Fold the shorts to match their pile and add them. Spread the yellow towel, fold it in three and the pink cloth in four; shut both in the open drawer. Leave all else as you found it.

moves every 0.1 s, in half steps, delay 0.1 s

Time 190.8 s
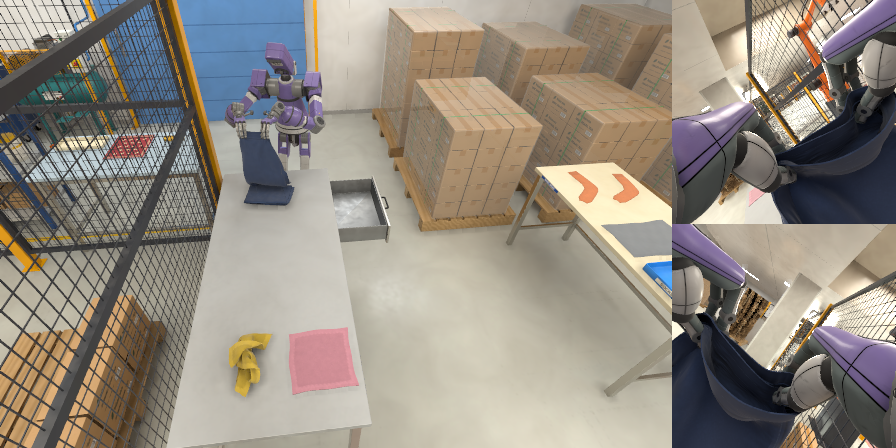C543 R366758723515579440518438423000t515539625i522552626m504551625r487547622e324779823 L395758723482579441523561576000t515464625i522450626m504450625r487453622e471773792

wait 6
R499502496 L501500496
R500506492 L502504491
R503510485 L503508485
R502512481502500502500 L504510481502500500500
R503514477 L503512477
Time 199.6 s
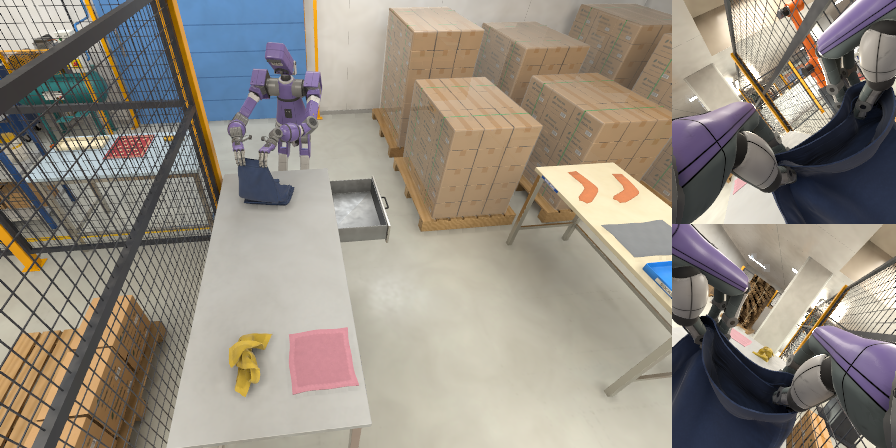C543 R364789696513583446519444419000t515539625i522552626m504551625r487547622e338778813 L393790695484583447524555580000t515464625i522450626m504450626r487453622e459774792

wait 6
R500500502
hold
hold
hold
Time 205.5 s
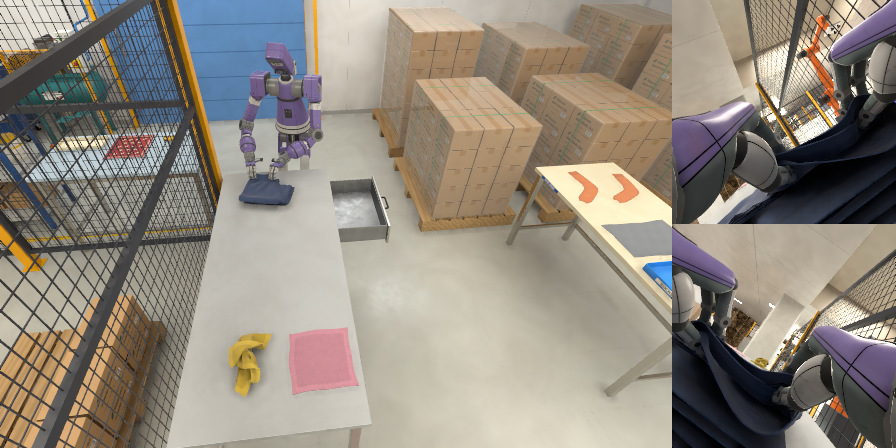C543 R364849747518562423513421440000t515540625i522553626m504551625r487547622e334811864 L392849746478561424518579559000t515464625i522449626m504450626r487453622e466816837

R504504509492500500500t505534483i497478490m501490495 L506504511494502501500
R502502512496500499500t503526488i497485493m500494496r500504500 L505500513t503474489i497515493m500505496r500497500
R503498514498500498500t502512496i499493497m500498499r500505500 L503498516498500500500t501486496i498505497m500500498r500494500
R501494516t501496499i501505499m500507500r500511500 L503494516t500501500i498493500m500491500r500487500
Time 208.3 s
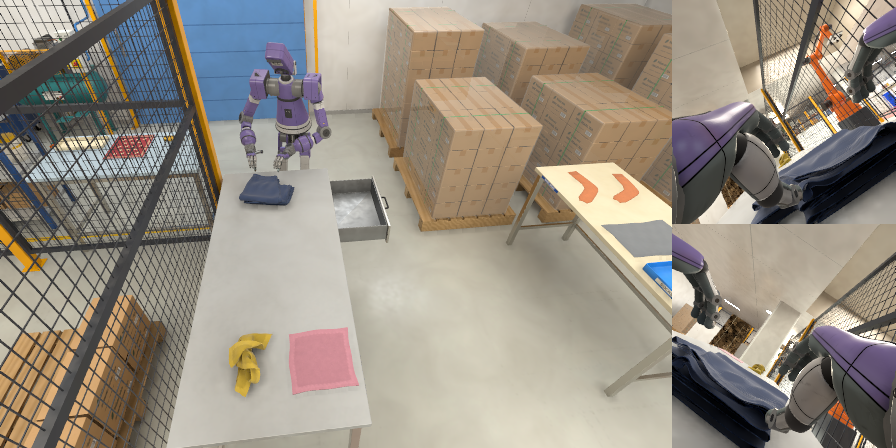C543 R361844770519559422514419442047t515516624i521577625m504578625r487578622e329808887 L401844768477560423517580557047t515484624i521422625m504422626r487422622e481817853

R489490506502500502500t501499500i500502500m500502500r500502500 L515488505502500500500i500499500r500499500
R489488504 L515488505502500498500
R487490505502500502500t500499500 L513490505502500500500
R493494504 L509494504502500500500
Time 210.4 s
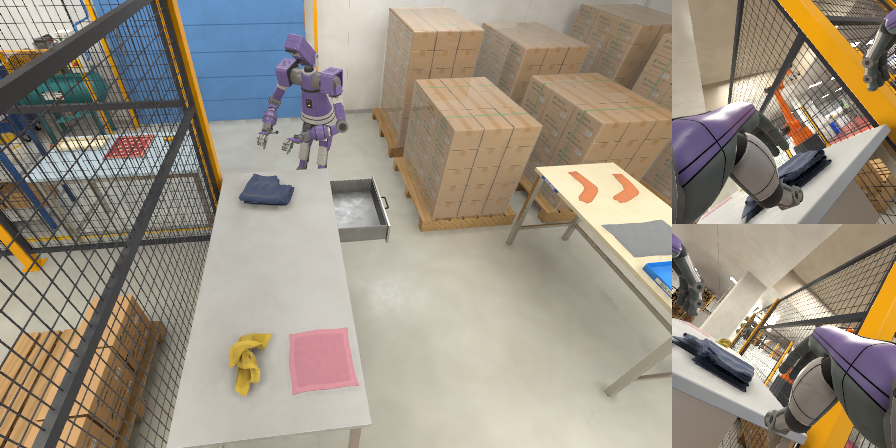C543 R367841843490561422493421439050t515514624i521579625m504580625r487580622e379806964 L411841825452562437537579549049t514485624i521421625m504421626r487421622e517816875

B483509484
B493504493
L496502498 B498502496
B496504493
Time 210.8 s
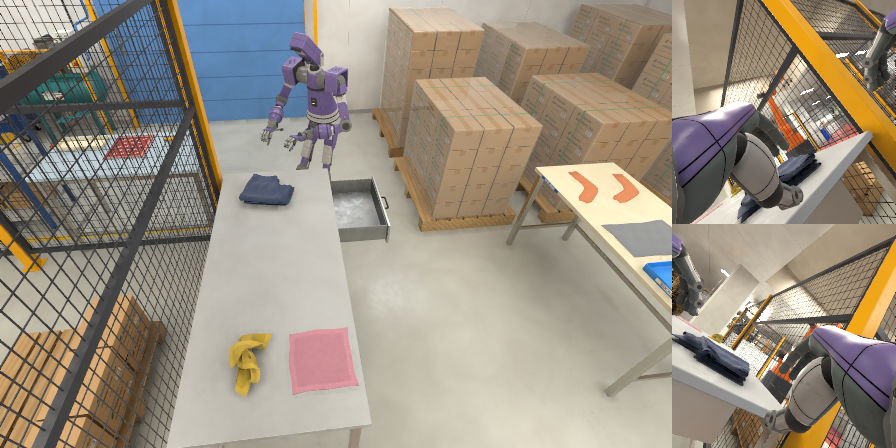C543 R371840853486561422489421440050t515514624i521579625m504580625r487580622e390806974 L414840833449561440540579547049t514485624i521421625m504421626r487421622e522816877

B490509487
B485513481
B482517476
B479521472
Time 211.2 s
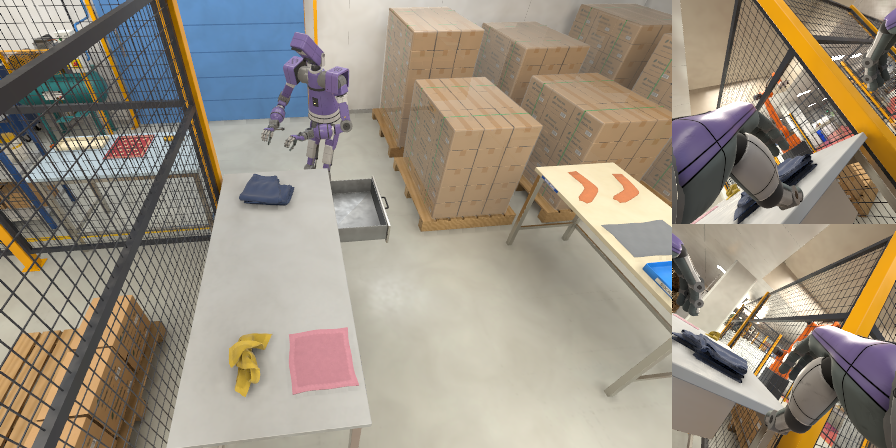C543 R372841858483561423487421440050t515514624i521579625m504580625r487580622e396806977 L415841836447562442542579545049t514485624i521421625m504421626r487421622e525816877

B476524467
B473527462
B470530458
B467532455
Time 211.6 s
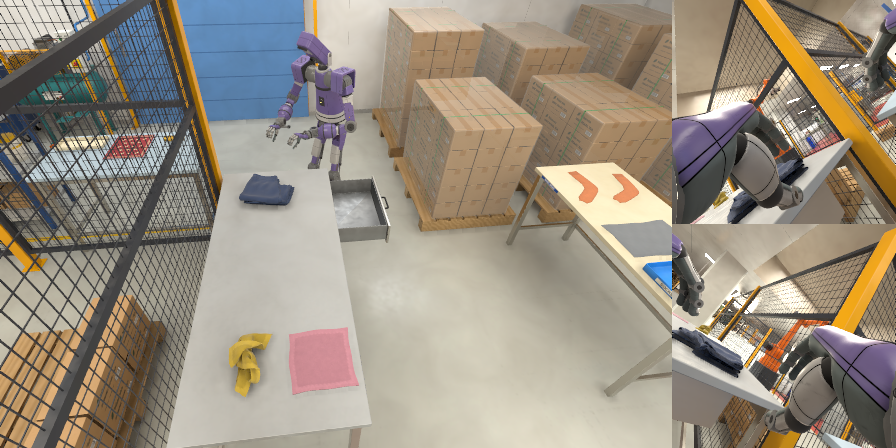C543 R380841870476561425481421442050t515514624i521579625m504580625r487580622e416806987 L420841844441562448546579541049t514485624i521421625m504421626r487421622e534816874

B466534452
B464537449
B463538447
B462539446
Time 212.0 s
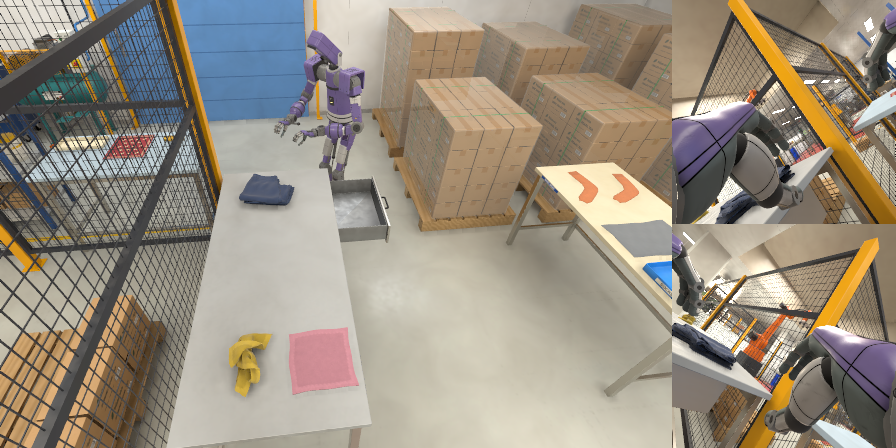C543 R394841888465561429473421445050t515514624i521579625m504580625r487580622e446806998 L430841856434562457552579534049t514485624i521421625m504421626r487421622e547816869

B461540444
B461541444
B461541444
B461540444
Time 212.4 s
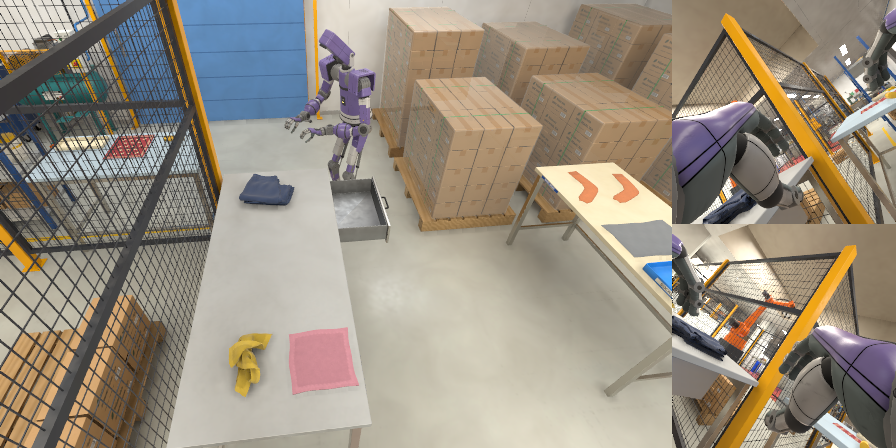C543 R414841905454561436464421450050t515514624i521579625m504580625r487580622e483806999 L443841868428562468556579525049t514485624i521421625m504421626r487421622e561816861

B461539445
B462538447
B464537449
B465536450
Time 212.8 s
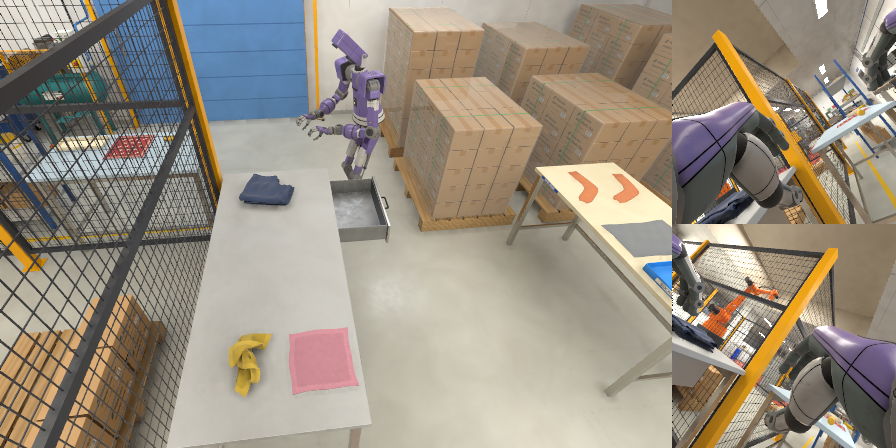C543 R435841919444561445456421457050t515514624i521579625m504580625r487580622e521806999 L459841877424562481560579515049t514485624i521421625m504421626r487421622e573816851

B468533454
B469531457
B471528460
B474525464
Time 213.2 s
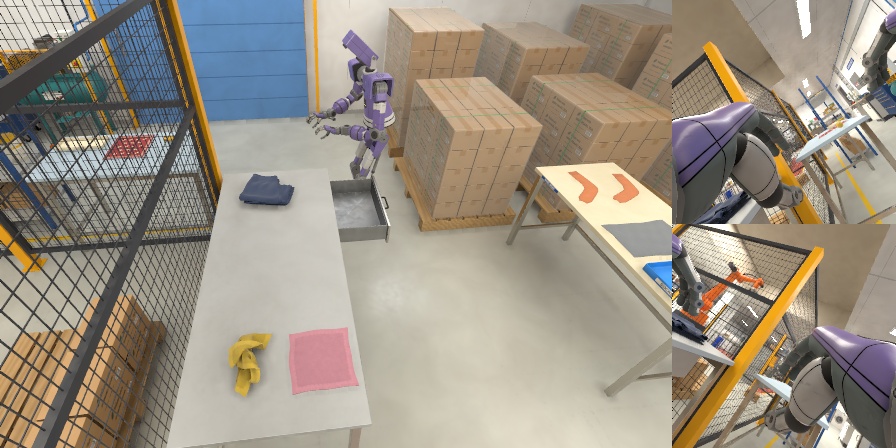C543 R455841927436561453451421464050t515514624i521579625m504580625r487580622e552806999 L472841883422562492561579506049t514485624i521421625m504421626r487421622e582816841

B478522469
B482518474
B485515479
B488511484
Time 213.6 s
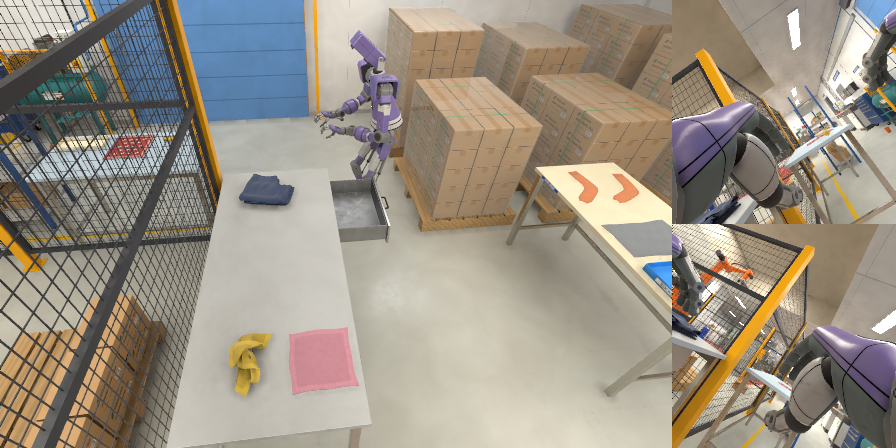C543 R470841932432561460447421469050t515514624i521579625m504580625r487580622e573806996 L482841886421562500562579500049t514485624i521421625m504421626r487421622e587816833

B492508489
B496504495
hold
hold
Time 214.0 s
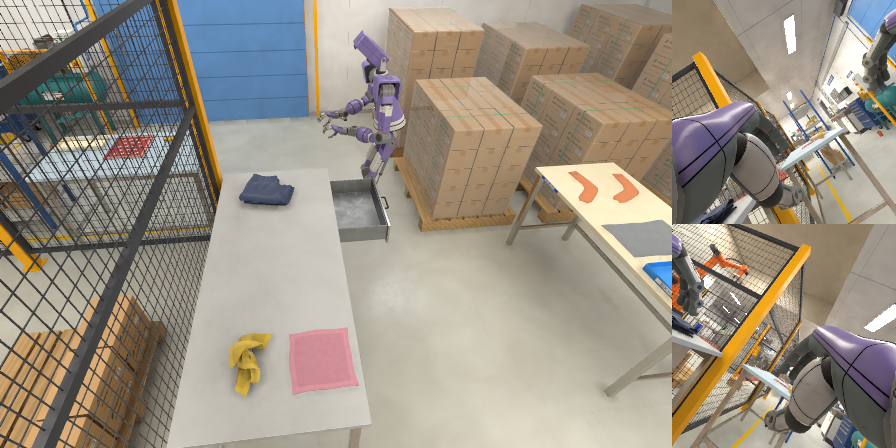C543 R475841933430561462446421471050t515514624i521579625m504580625r487580622e581806993 L486841886421562503562579498049t514485624i521421625m504421626r487421622e589816830

hold
hold
hold
E510502
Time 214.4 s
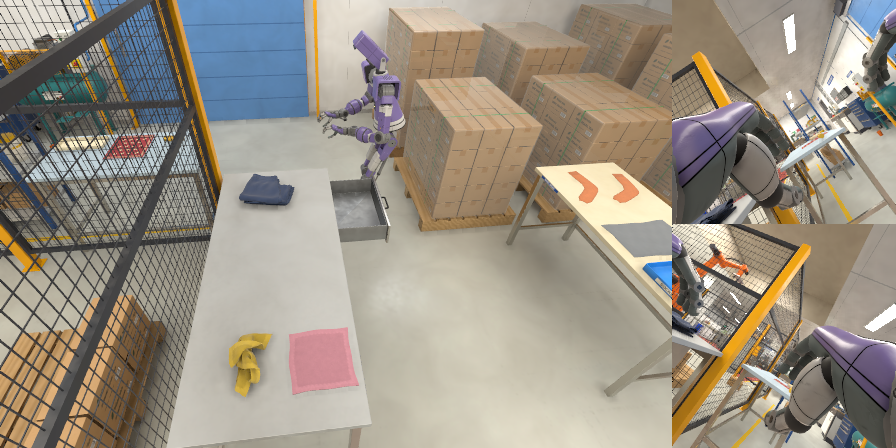C543 R475841933431561462446421471050t515514624i521579625m504580625r487580622e581806994 L486841887421562502562579498049t514485624i521421625m504421626r487421622e589816830

E535506
E568511
E597515
E610517
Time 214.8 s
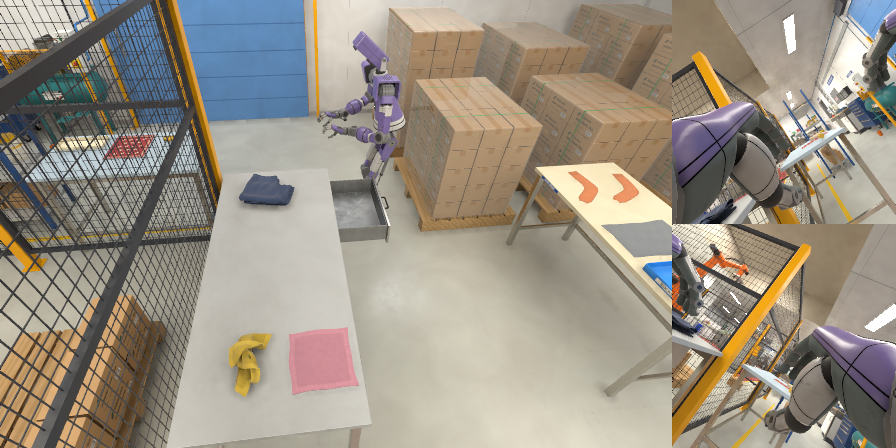C543 R475841933431561462446421471050t515514624i521579625m504580625r487580622e581806994 L486841887421562502562579498049t514485624i521421625m504421626r487421622e589816830

E603516
E578512
hold
hold
